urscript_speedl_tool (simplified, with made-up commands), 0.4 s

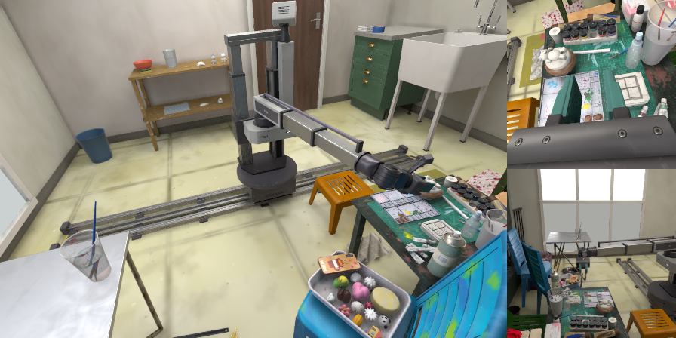R 571 593 708, 90 40 19, 21 0 -98, 30. Base. Camera 797, -4 56 83, 100 8 0

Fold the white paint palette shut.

speedl(in_tool([-0.093, 0.000, 0.041, 0.00, 0.00, 0.00]), a=5)
rq_move(173)
set_base([0.000, 0.000, 0.000])
